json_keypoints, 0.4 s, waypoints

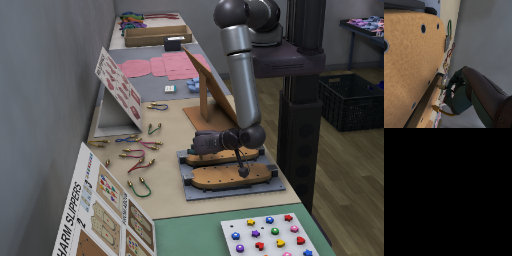R 343 269 62, 9 -86 -50, 100 9 3, 0, tips 17 42 105, 19 56 106, 6 44 67, -10 40 59, -21 40 54. Base. Camera 495 1451 689, -10 -90 -42, -99 13 -4
{"arm": {"points": [331.5, 372.4, 121.7, 332.7, 268.2, 61.5, 352.6, 270.0, 62.1], "thumb": [17.2, 42.4, 105.2], "index": [18.8, 55.8, 106.1], "middle": [6.3, 44.3, 66.6], "ring": [-9.9, 39.8, 59.3], "little": [-21.4, 40.1, 53.5]}, "base": [0.0, 0.0, 0.000]}

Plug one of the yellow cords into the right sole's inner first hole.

{"arm": {"points": [329.9, 372.6, 112.6, 330.9, 268.4, 52.3, 350.8, 270.2, 52.8], "thumb": [20.4, 60.0, 93.2], "index": [22.2, 41.2, 97.1], "middle": [6.4, 45.3, 63.2], "ring": [-9.8, 41.5, 56.1], "little": [-21.4, 41.2, 51.2]}, "base": [0.0, 0.1, 0.000]}
